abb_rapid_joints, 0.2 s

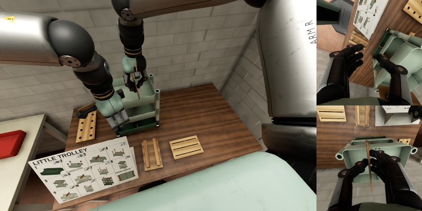R joints 125 15 -116 92 -67 34 76, 544 -40 455, -1 9 -100, -3 100 9, 0, tips 0 -10 144, 23 7 146, 0 7 146, -23 7 146. L joints 123 22 -107 122 -70 23 30, 414 61 418, 0 0 -100, 94 34 0, 30, tips 0 25 145, 23 -23 146, 0 -23 146, -23 -23 147. Torso joints 810. Base. Camera 128 -21 830, 59 -17 -79, -28 -96 0
T_ROB_R: MoveAbsJ [124.6,14.7,-116.0,92.4,-66.7,34.2,76.3], vmax, fine, tool0;
T_ROB_R: g_MoveTo 0.0;
T_ROB_R: Set_thumb [0.0,-9.5,144.3];
T_ROB_R: Set_index [23.0,7.4,146.3];
T_ROB_R: Set_middle [0.0,7.3,146.4];
T_ROB_R: Set_ring [-23.0,7.5,146.4];
T_ROB_L: MoveAbsJ [122.7,22.0,-106.8,121.8,-70.4,23.2,29.5], vmax, fine, tool0;
T_ROB_L: g_MoveTo 29.7;
T_ROB_L: Set_thumb [0.0,24.9,144.6];
T_ROB_L: Set_index [23.0,-22.5,146.4];
T_ROB_L: Set_middle [0.0,-22.5,146.4];
T_ROB_L: Set_ring [-23.0,-22.6,146.8];
Set_torso [810.3];
Set_base [0.0,0.0,0.0];

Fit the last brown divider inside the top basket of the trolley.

T_ROB_R: MoveAbsJ [122.6,8.9,-116.2,84.2,-66.6,35.2,75.6], vmax, fine, tool0;
T_ROB_R: g_MoveTo 0.5;
T_ROB_R: Set_thumb [0.0,1.4,139.0];
T_ROB_R: Set_index [23.0,1.6,144.1];
T_ROB_R: Set_middle [0.0,0.5,143.5];
T_ROB_R: Set_ring [-23.0,1.6,144.2];
T_ROB_L: MoveAbsJ [122.7,22.0,-106.8,121.8,-70.4,23.2,29.7], vmax, fine, tool0;
T_ROB_L: g_MoveTo 30.2;
T_ROB_L: Set_thumb [0.0,24.8,144.5];
T_ROB_L: Set_index [23.0,-22.6,146.3];
T_ROB_L: Set_middle [0.0,-22.6,146.3];
T_ROB_L: Set_ring [-23.0,-22.7,146.7];
Set_base [0.0,-0.1,0.0];
